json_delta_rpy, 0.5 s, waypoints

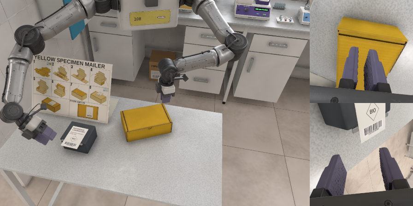R 533 -528 936, 29 65 -71, 29 64 71, 51. L 428 3 968, 0 0 -100, 100 6 0, 13. Base. Camera 1256 -259 1758, -70 18 -69, 22 97 2

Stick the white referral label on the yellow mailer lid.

{"right": {"position": {"x": 12.7, "y": 26.5, "z": -29.7}}, "left": {"position": {"x": 1.1, "y": 1.4, "z": -1.2}, "rotation": {"roll": 0.1, "pitch": 0.0, "yaw": 0.0}}}
